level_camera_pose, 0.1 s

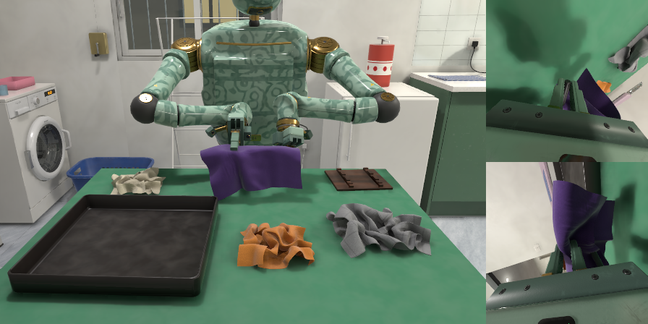R -26 341 985, -4 25 -97, 0 97 25, 15. L 129 418 1021, -4 81 -58, 38 -52 -76, 12. Base. Camera 479, 0 36 93, 100 1 0
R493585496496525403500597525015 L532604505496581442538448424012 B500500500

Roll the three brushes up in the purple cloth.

R493585496496525403500597525012 L535605506496581442538448424005
